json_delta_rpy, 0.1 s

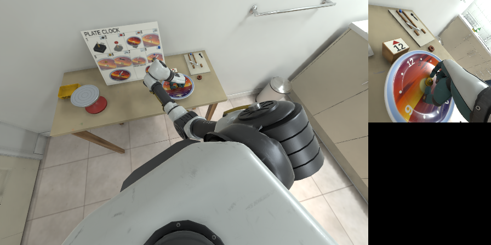R 505 -313 885, 0 1 -100, -9 -100 -1, 17, tips 16 25 107, 17 68 109, 7 44 63, -10 41 56, -22 41 52. Base. Head -35 65. Camera 45 -38 1505, 34 -24 -91, -57 -82 0

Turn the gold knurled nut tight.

{"arm": {"position": {"x": 0.7, "y": 0.0, "z": -0.2}, "rotation": {"roll": 0.3, "pitch": -0.2, "yaw": 11.3}, "grip": 0.16, "middle": {"middle_x": 0.0, "middle_y": -0.3, "middle_z": 1.7}, "little": {"little_x": 1.0, "little_y": -1.3, "little_z": 3.4}}}
